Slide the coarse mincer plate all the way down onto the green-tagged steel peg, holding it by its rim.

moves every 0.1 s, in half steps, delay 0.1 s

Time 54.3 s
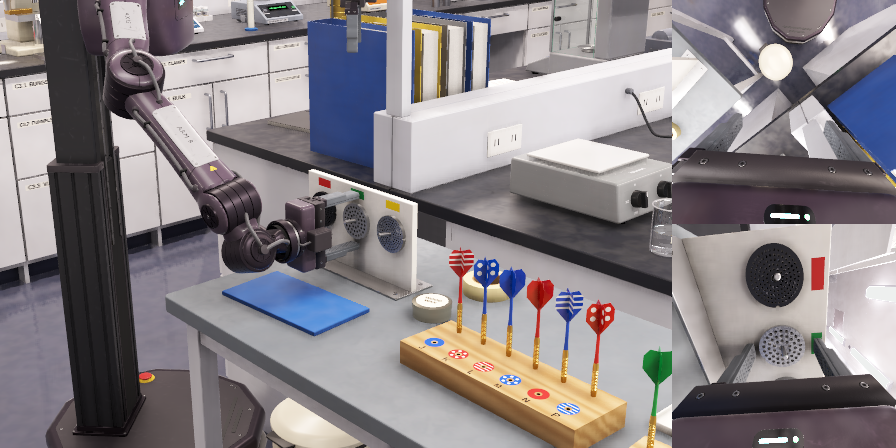C520 R508637630578501563501400500078e417580643 L512582733500600500510500600110e464488795

R445486463
R445486463
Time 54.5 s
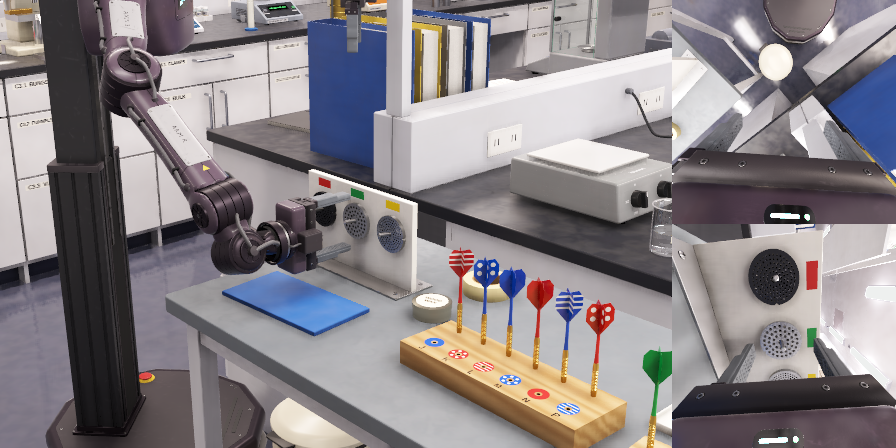C520 R503636627578501563501400500078e416579642 L512582733500600500510500600110e464488795

R453488471
R465490482
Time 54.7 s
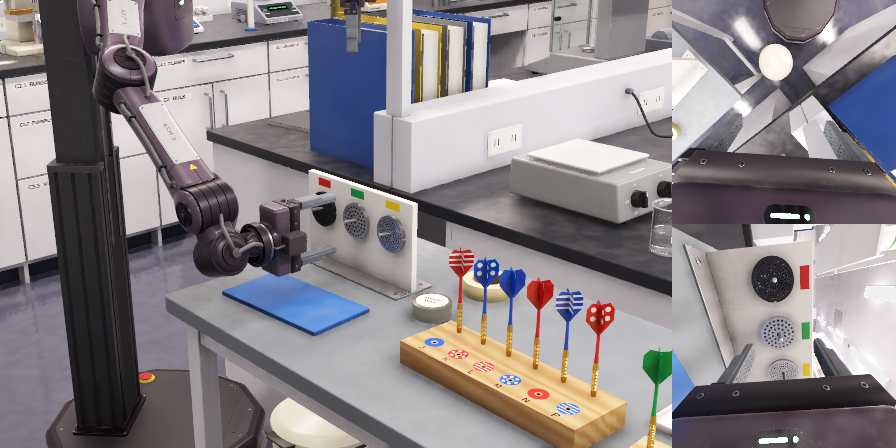C520 R497635622578501563501400500078e414577641 L512582733500600500510500599110e464488795

R479492491
hold
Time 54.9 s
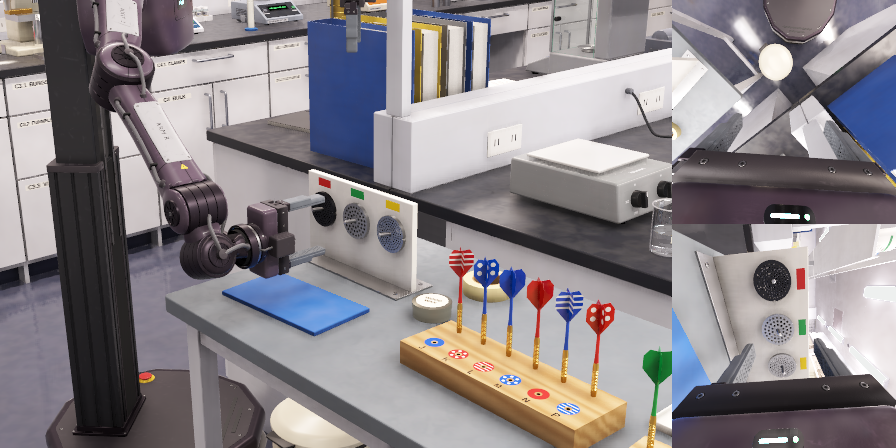C520 R494634619578501563501400500078e413577640 L512582733500600500510500599110e464488795

hold
hold
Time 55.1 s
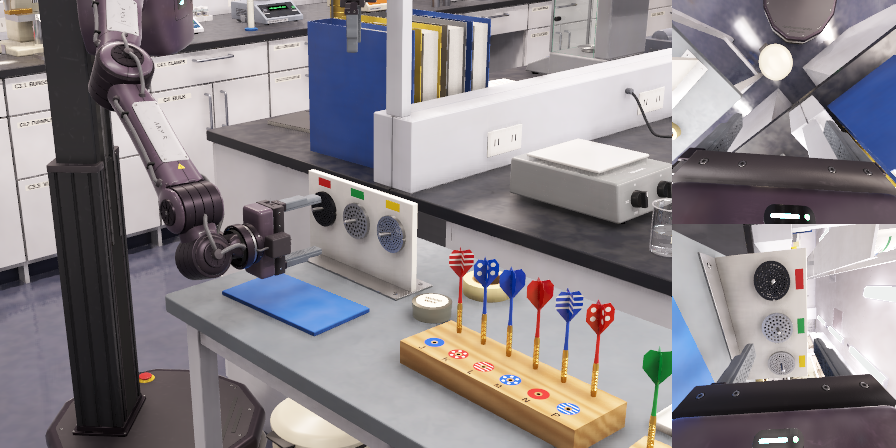C520 R493634618578501563501400500078e413576640 L512582733500600500510500600110e464488795

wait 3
R495496505
hold
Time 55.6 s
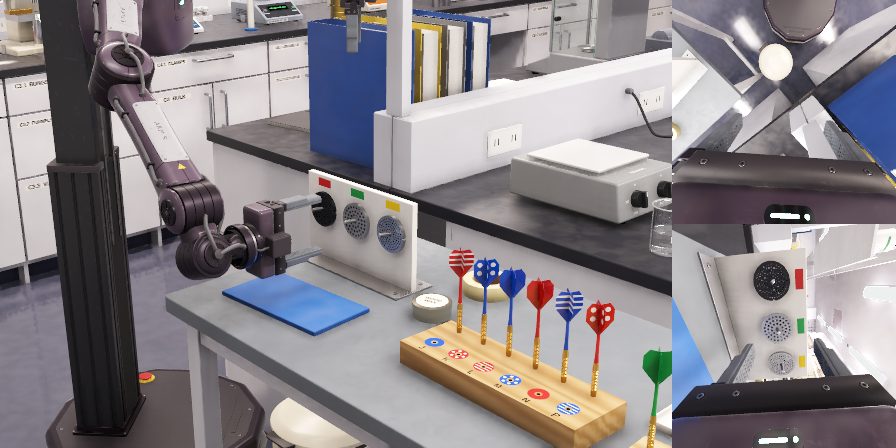C520 R493634618578501563501400500078e413576640 L512582733500600500510500600110e464488795

hold
hold
